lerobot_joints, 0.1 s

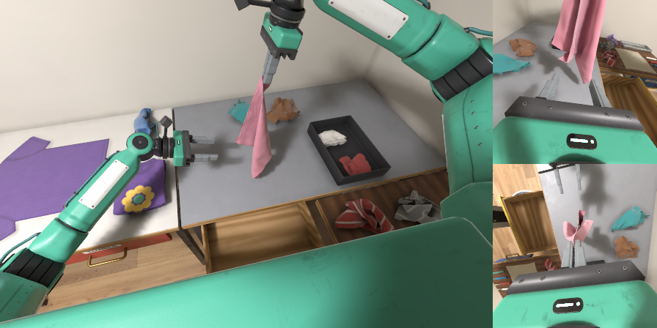R joints 89 41 -70 99 99 -99 -31, 587 -167 1209, 0 21 -98, 100 2 0, 2. L joints 35 28 -45 91 104 -55 -66, 586 -1 975, 2 -95 -30, -100 -2 0, 61. Torso joints 727. Base. Head -12 54. Camera 128 -16 1508, 57 -12 -81, -21 -98 0
{"right_j1.pos": 89.4, "right_j2.pos": 40.8, "right_j3.pos": -69.9, "right_j4.pos": 99.5, "right_j5.pos": 98.9, "right_j6.pos": -99.2, "right_j7.pos": -30.8, "right_grip.pos": 2, "left_j1.pos": 35.1, "left_j2.pos": 28.0, "left_j3.pos": -45.4, "left_j4.pos": 91.4, "left_j5.pos": 104.5, "left_j6.pos": -54.6, "left_j7.pos": -65.7, "left_grip.pos": 55, "t1.pos": 727.0, "forward.pos": 0.0, "left.pos": 0.0, "turn_left.pos": 0.0, "pan.pos": -12.1, "tilt.pos": 53.9}

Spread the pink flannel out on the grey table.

{"right_j1.pos": 89.4, "right_j2.pos": 40.9, "right_j3.pos": -69.8, "right_j4.pos": 99.5, "right_j5.pos": 98.8, "right_j6.pos": -99.2, "right_j7.pos": -30.8, "right_grip.pos": 3, "left_j1.pos": 35.1, "left_j2.pos": 28.0, "left_j3.pos": -45.4, "left_j4.pos": 91.4, "left_j5.pos": 104.5, "left_j6.pos": -54.6, "left_j7.pos": -65.6, "left_grip.pos": 55, "t1.pos": 727.0, "forward.pos": 0.0, "left.pos": 0.0, "turn_left.pos": 0.0, "pan.pos": -12.1, "tilt.pos": 53.9}
